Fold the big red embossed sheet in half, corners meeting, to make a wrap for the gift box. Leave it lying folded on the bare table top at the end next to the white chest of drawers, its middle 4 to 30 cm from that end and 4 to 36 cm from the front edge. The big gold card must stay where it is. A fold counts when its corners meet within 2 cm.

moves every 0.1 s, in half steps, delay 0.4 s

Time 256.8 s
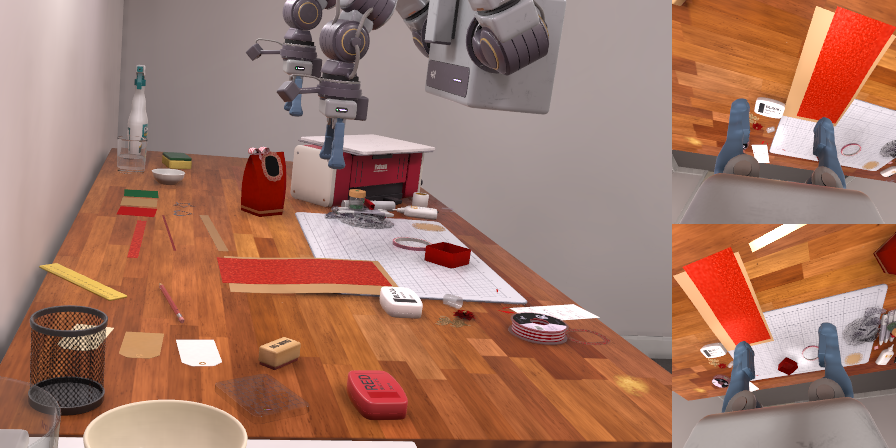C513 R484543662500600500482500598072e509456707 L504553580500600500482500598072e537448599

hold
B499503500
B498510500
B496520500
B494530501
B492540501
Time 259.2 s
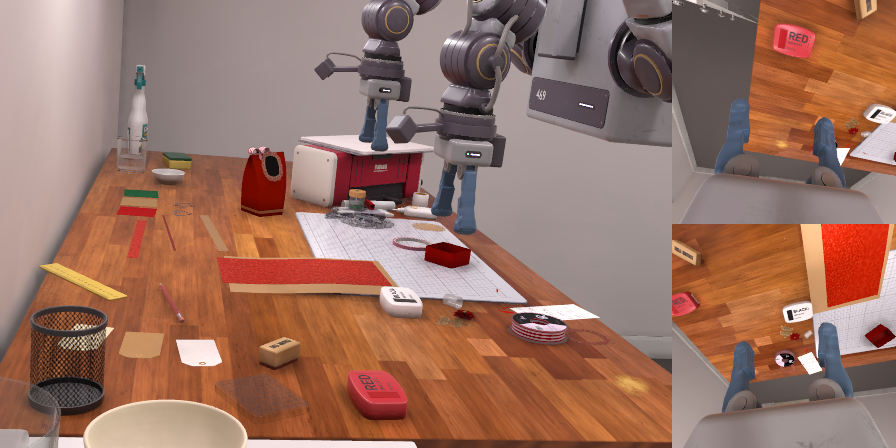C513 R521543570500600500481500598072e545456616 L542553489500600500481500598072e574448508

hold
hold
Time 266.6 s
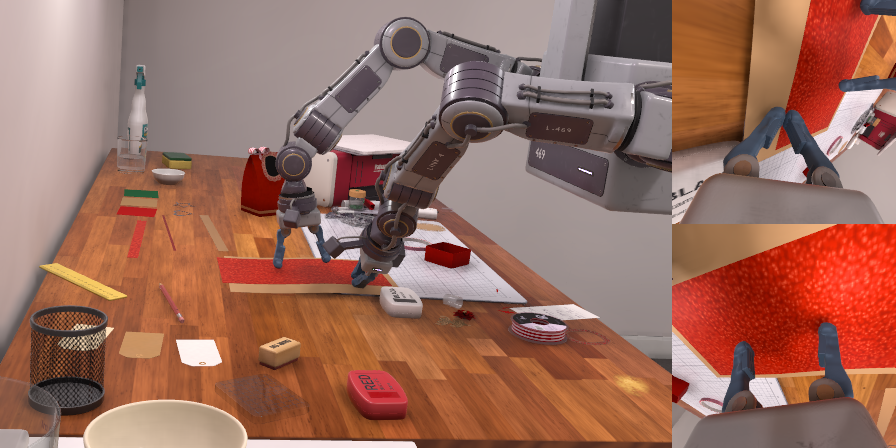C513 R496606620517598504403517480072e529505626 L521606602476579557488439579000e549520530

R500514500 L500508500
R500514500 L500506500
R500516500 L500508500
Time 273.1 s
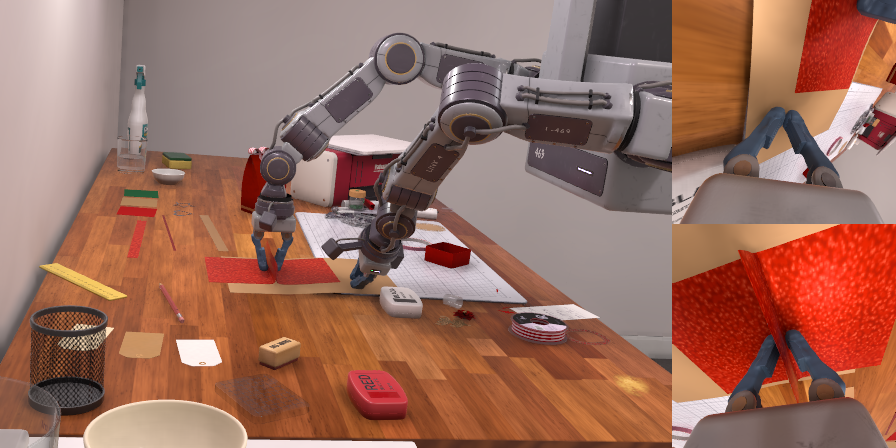C513 R482609617500600500402500479007e528511625 L521607603476578557488439578000e549520530

hold
R504510498500500500495
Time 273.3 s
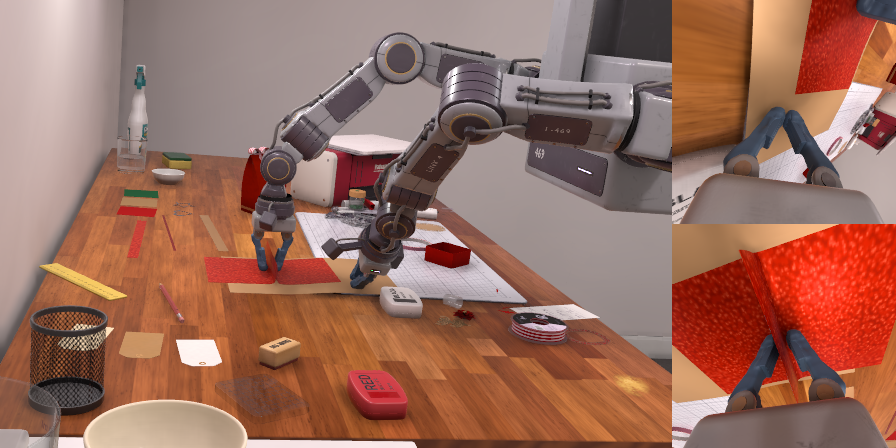C513 R482609617500600500402500479007e528511625 L521607603476578557488439578000e549520530

L504508498
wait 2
L504510498
R504508500
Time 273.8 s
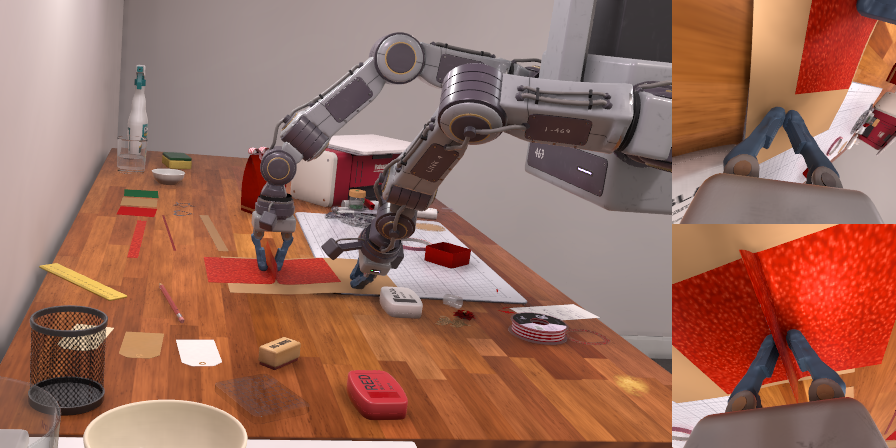C513 R482609617500600500402500479007e528511625 L521607603476578557488439578000e549520530

hold
hold
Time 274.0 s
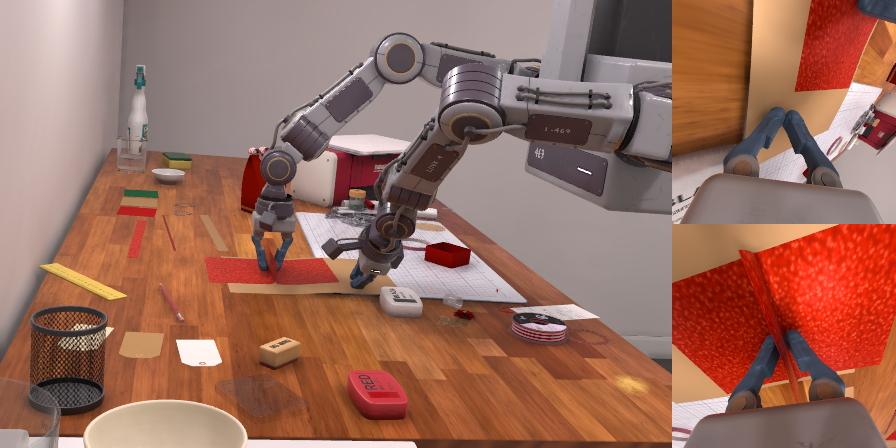C513 R482609617500600500402500479002e528511625 L521607603476578557488439578000e549520530

R496474498498500514500
R488438496494502530500
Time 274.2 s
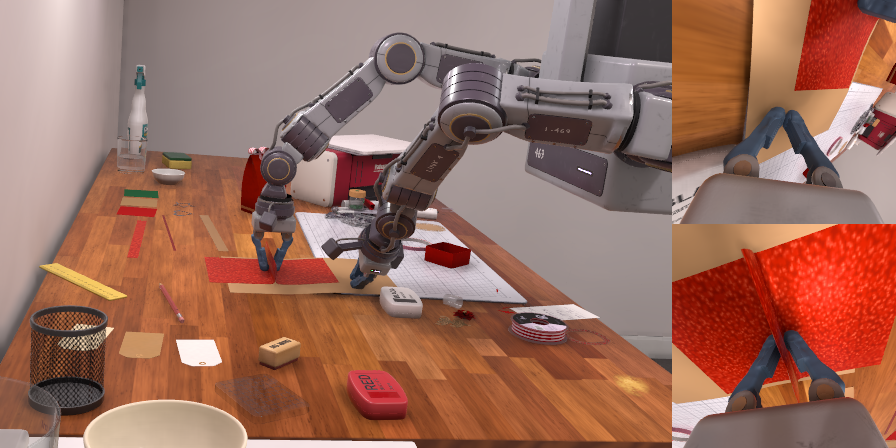C513 R482609617500600500402500479002e528511625 L521607603476578557488439578000e549520530

R480404494492502544500
R476390494489502548500
R476388494489500548500
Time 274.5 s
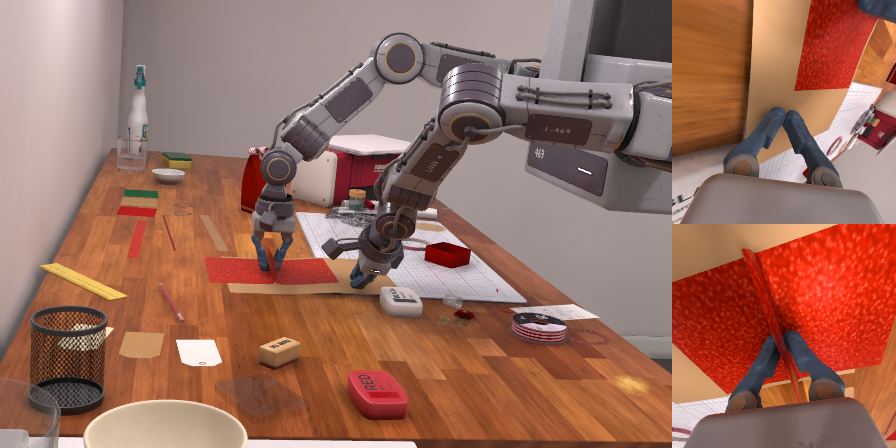C513 R482609617499600500402499479002e528511625 L521607603476578557488439578000e549520530

R476392494489500548500
R472412492489500550500
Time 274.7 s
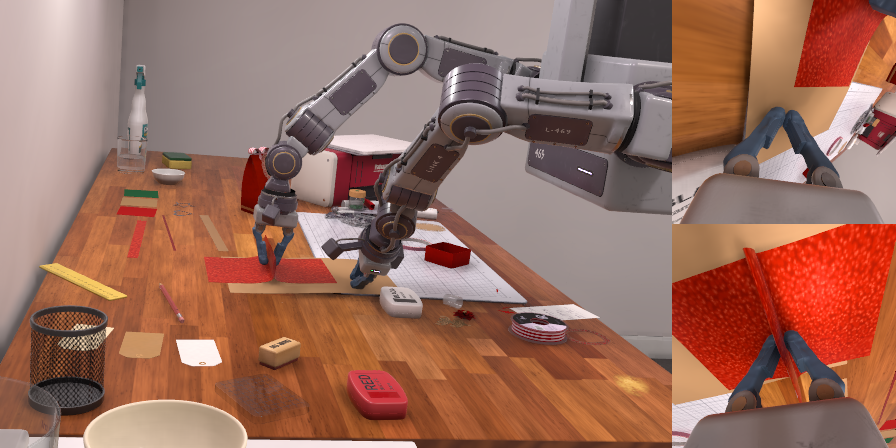C513 R480602617488599498403488480002e530503626 L521607603476578557488439578000e549520530

R468436492489500550500
R464462492487500550500
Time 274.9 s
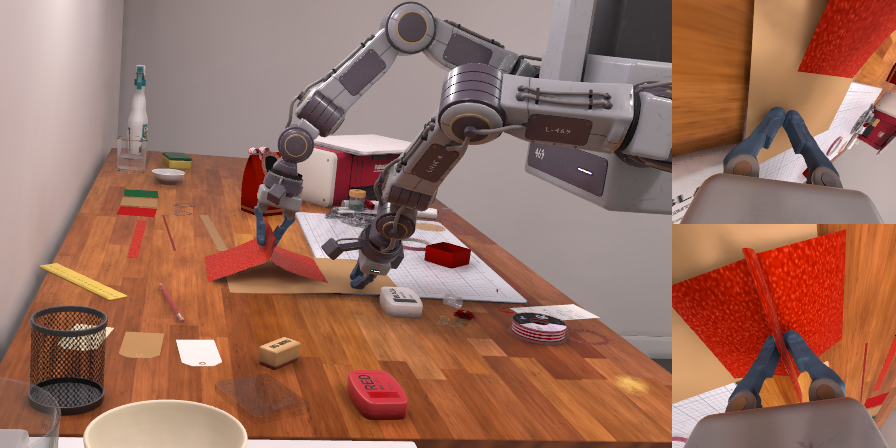C513 R478594616475597495405474481002e533495627 L521607603476578557488439578000e549520530

R462478492487500552500e498504518
R460488492487500552500e490516516
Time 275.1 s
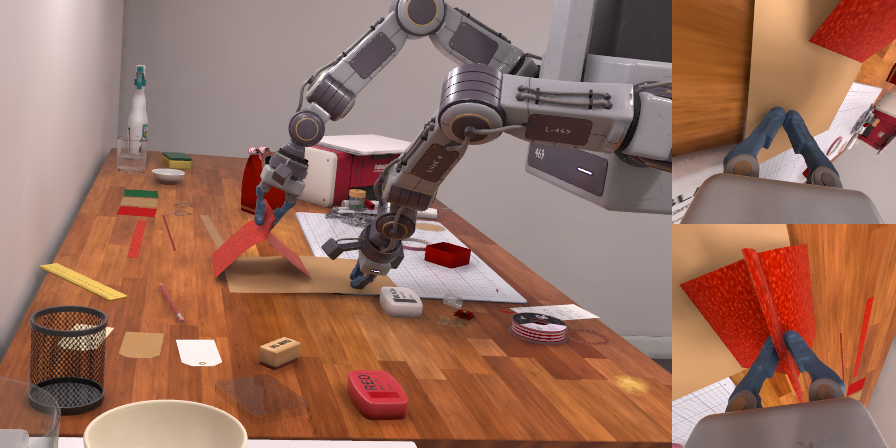C513 R476585616462592493410461481002e536488629 L521607603476578557488439578000e549520530

R460492490489500552500e484526512
R460494490489500552500
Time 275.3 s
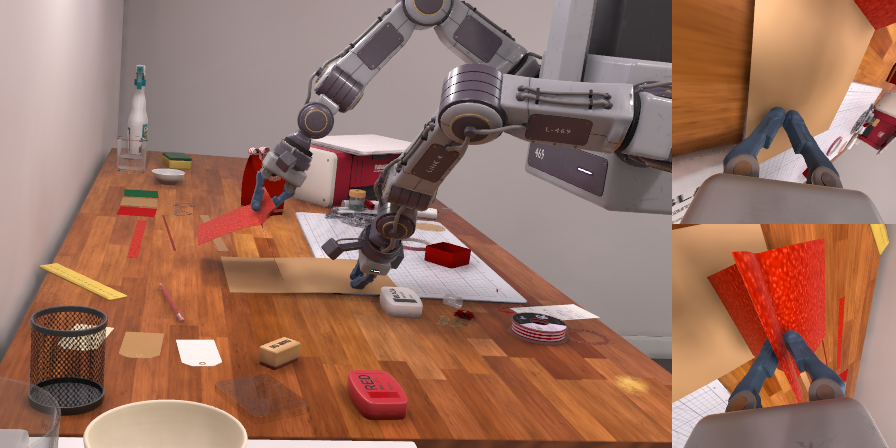C513 R473582615450586490416449483002e537486630 L521607603476578557488439578000e549520530

R462494490489500552500
R462494490489500552500
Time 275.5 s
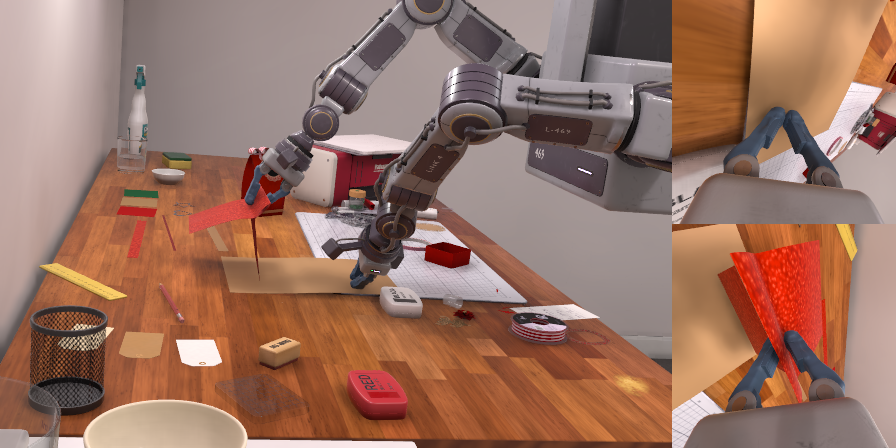C513 R470580615439578487423438484002e537487631 L521607603476578557488439578000e549520530

R462494492489500552500
R462494492489500552500
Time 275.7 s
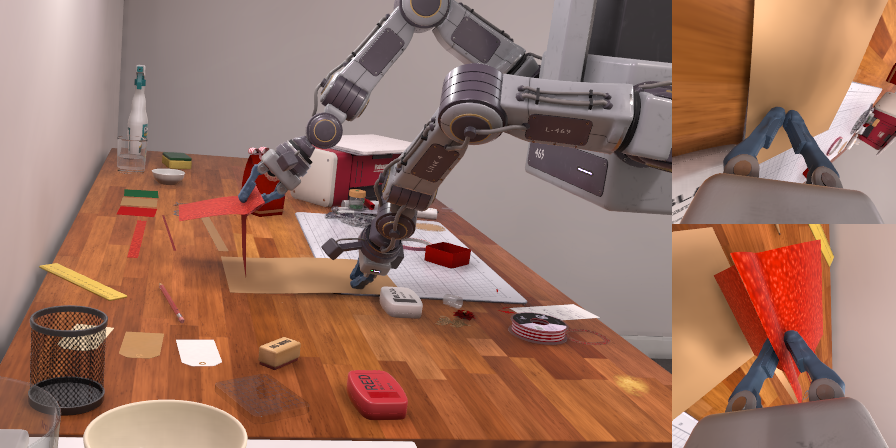C513 R467580614429569486433427486002e536489632 L521607603476578557488439578000e549520530

R466494492489500550500
R478502494490500544500
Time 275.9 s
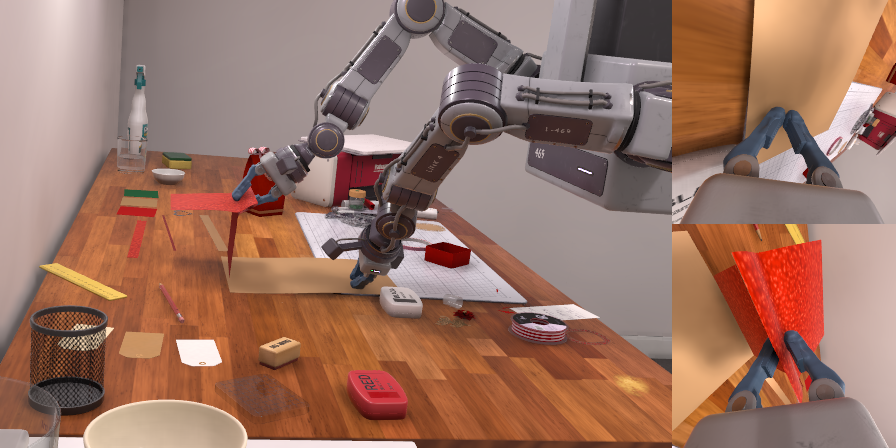C513 R464579613420558484443418488002e534492632 L521607603476578557488439578000e549520530

R498512498492500534500
R532532506496500516500
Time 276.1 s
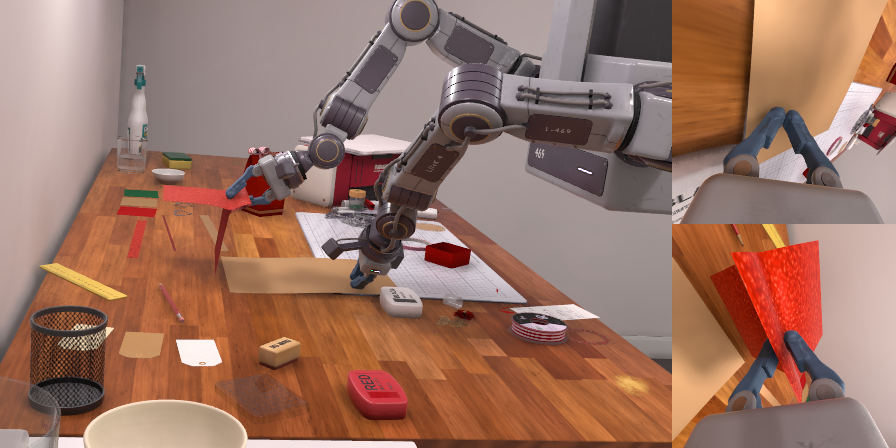C513 R460578613413546482455411491002e532496632 L521607603476578557488439578000e549520530

R562550513500500498500
R580562517504500480500e498506500
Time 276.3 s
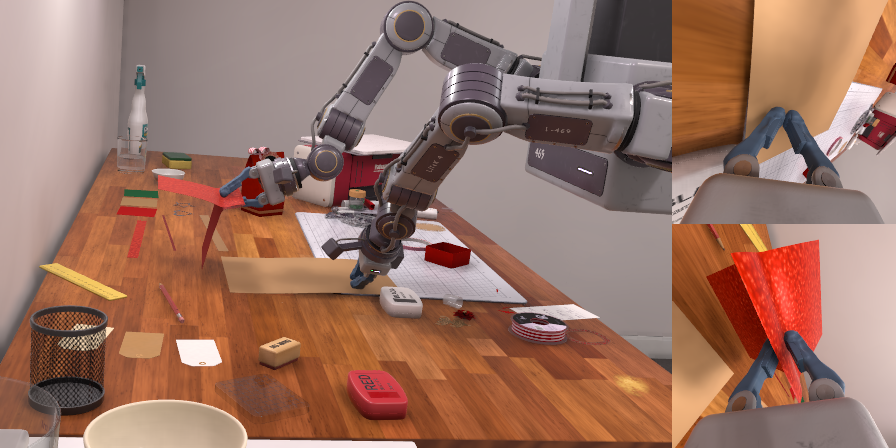C513 R458578612408534481467406493002e530500631 L521607603476578557488439578000e549520530

R584566517506500468500e500498508
R580566515508500458500e504486516
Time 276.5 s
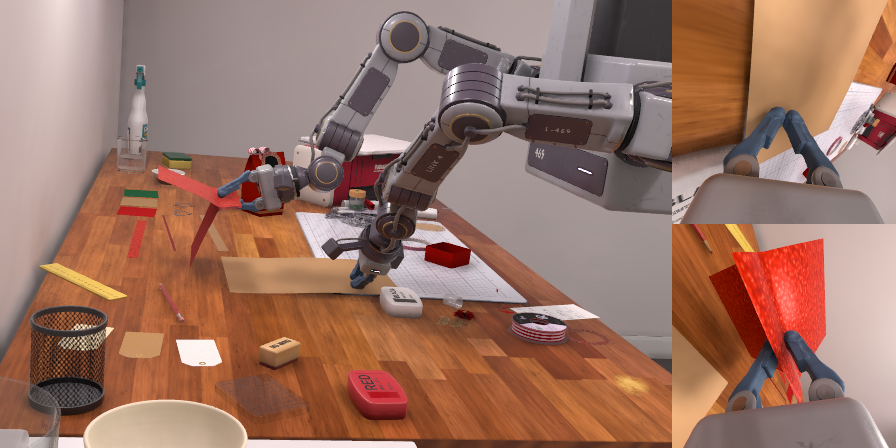C513 R459579612406527481474404495002e529504630 L521607603476578557488439578000e549520530

R576564513511500452500e506482518
R570562513511500450500
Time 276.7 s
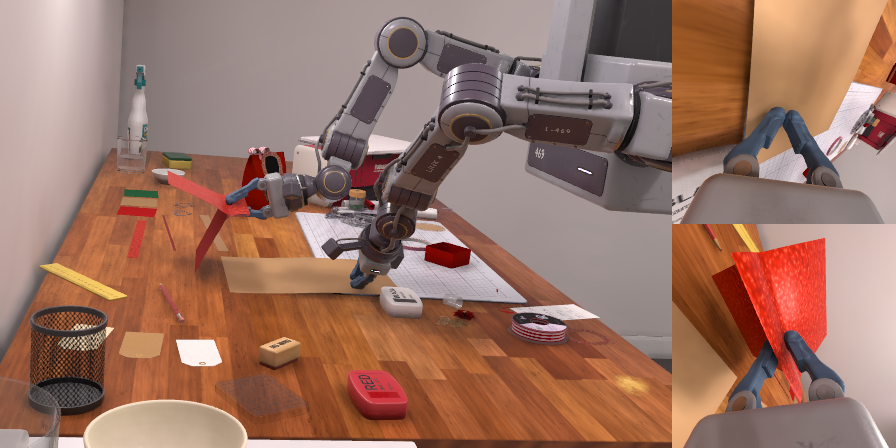C513 R464584614406530481471405494002e529505629 L521607603476578557488439578000e549520530

R564558513511500448500
R554550511511500448500 L504508498
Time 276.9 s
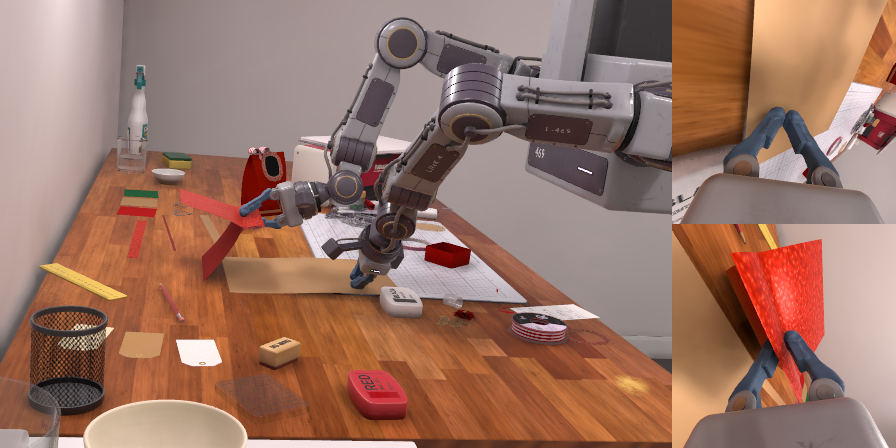C513 R471589615410539482462408493002e529504630 L521607603476578557488439578000e549520530

R544544508511500446500
R536538506511500446500
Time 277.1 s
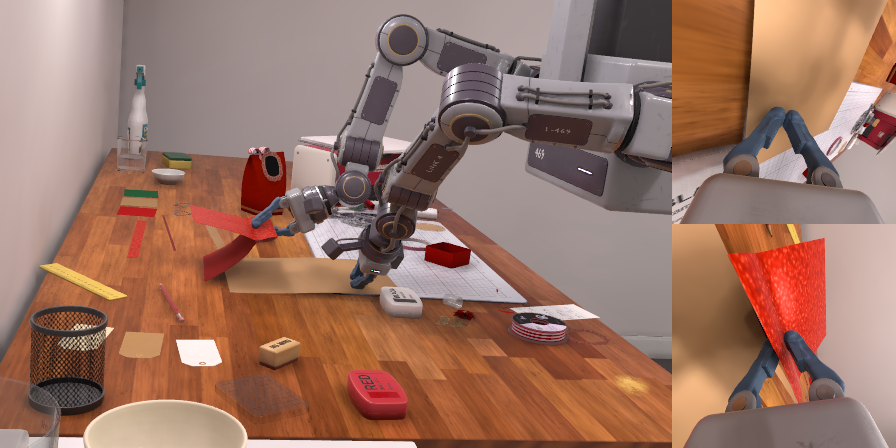C513 R476593616415551483450414490002e530503631 L521607603476578557488439578000e549520530

R532536506513500446500
R532534504513500448500 L504510498
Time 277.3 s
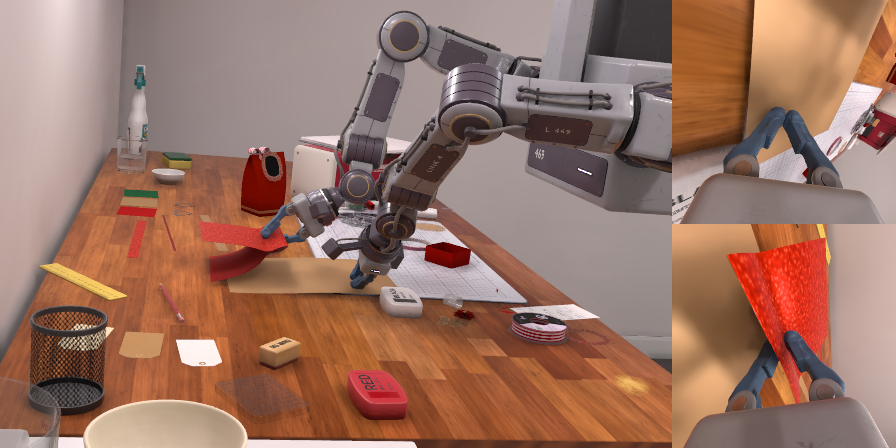C513 R481598617423562484439422488002e530501632 L521607603476578557488439578000e549520530

R532532506513500448500
R532532506511500448500
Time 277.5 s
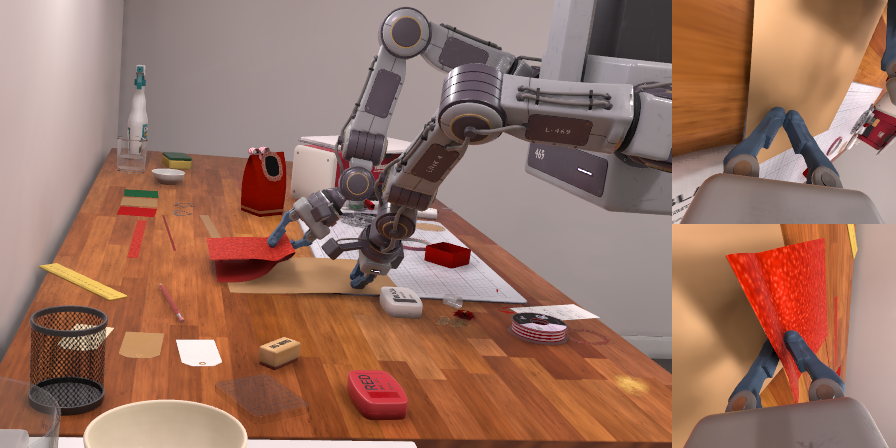C513 R484601617433573486429431486002e531500632 L521607603476578557488439578000e549520530

R530530506511500450500
R522522504506500464500
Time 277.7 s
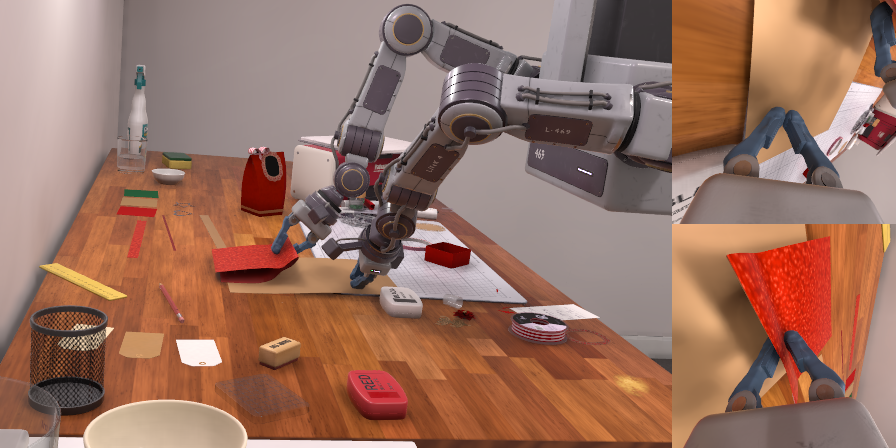C513 R486604618443582488420442484002e531499630 L521607603476578557488439578000e549520530

R514512502504500478500
hold
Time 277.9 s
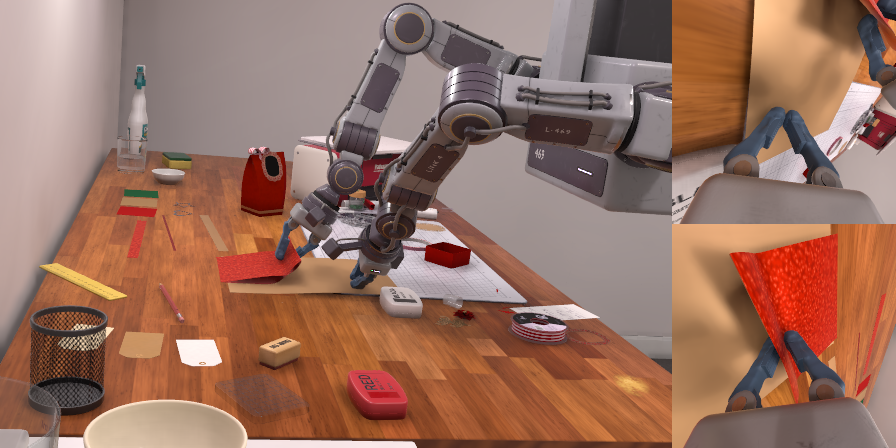C513 R488606618455589491413454482002e531499629 L521607603476578557488439578000e549520530

hold
hold
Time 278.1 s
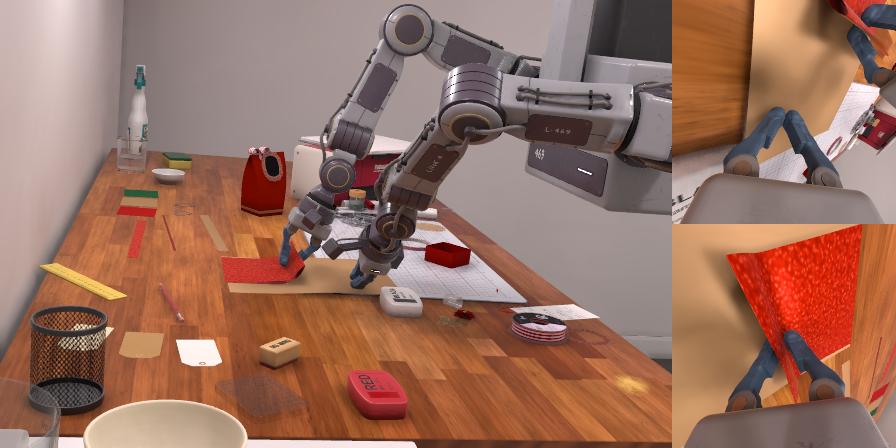C513 R490608619466594493408466481002e531500628 L521607603476578557488439578000e549520530

hold
hold
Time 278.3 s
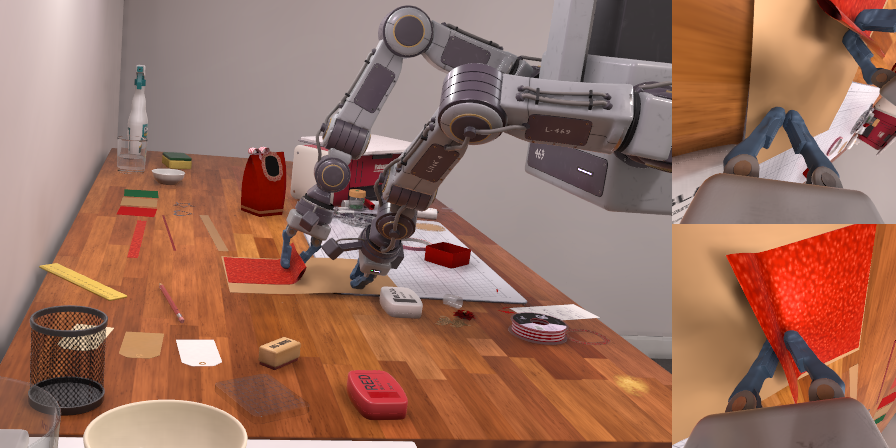C513 R491609619470595494407469481002e531500628 L521607603476578557488439578000e549520530

hold
R504504498
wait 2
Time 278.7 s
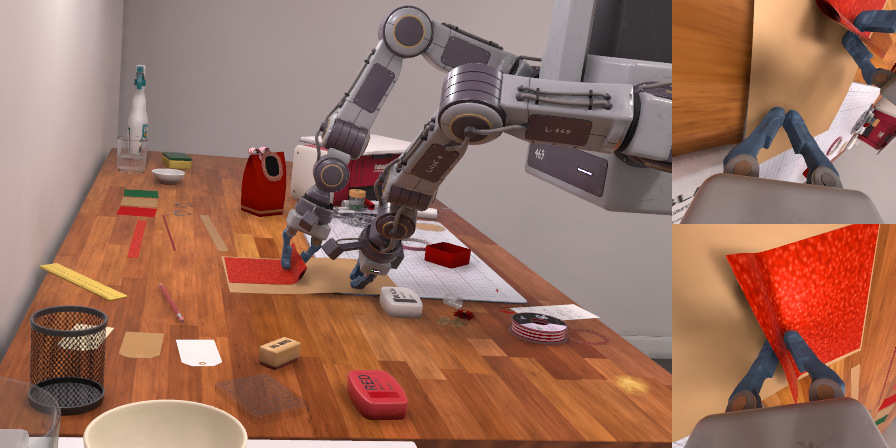C513 R491609619470595494407469481002e531500628 L521607603476578557488439578000e549520530

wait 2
R502468496488508494500 L506484486
R498434494476518488500 L508458472
R492402492466526482500 L511438452496498500500
R486390492462528480500e535434576 L507432432494498500500
R486386492462528480500e537442578 L509442404488500498500
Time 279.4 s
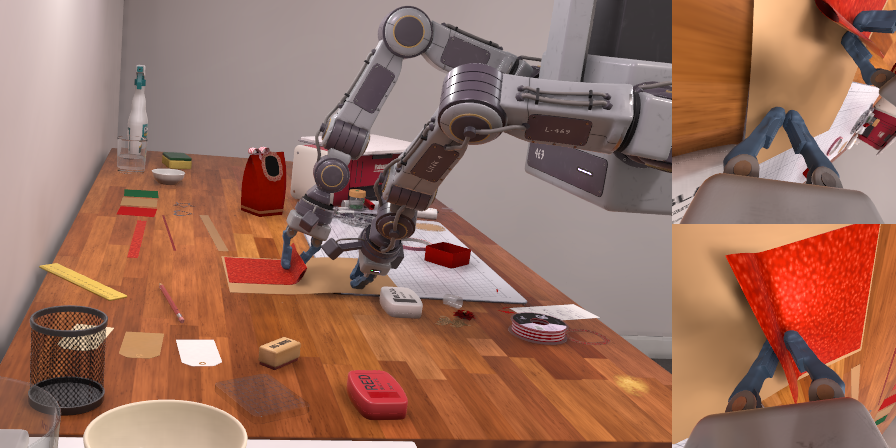C513 R491608619470595493406470482002e531500629 L521606602476579557488439579000e549520530

R488386492460528480500 L511454382484500496500
R488386492460528480500 L513464364480500496500
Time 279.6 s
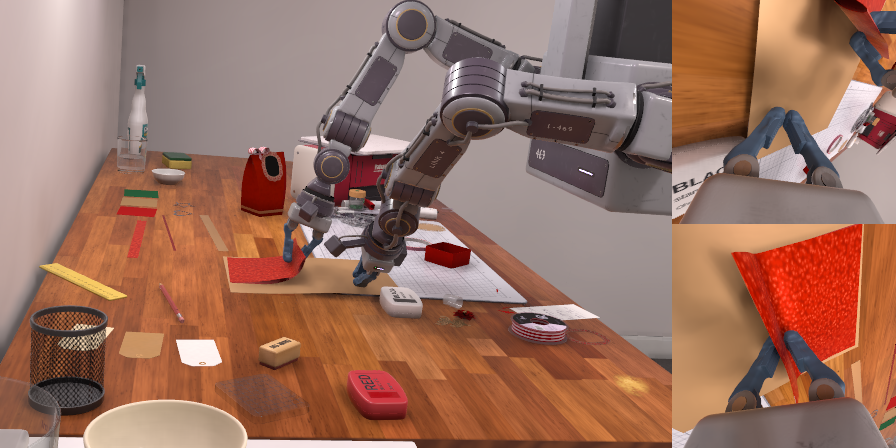C513 R491601618473596487404472491002e533495633 L522602599476579557488440579000e549515527

R490388490460528478500 L514468354478500496500
R498398478462528476500 L514472348476500496500
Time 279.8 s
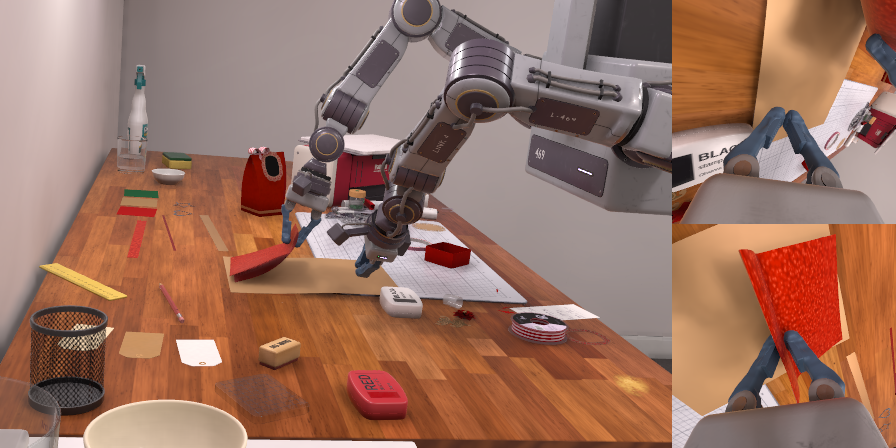C513 R490593618477595480403477501002e536490639 L522597593475580555488441580000e549509522

R510416462464526474500 L514472346476500496500
R533446432468524472500 L514472346476500496500
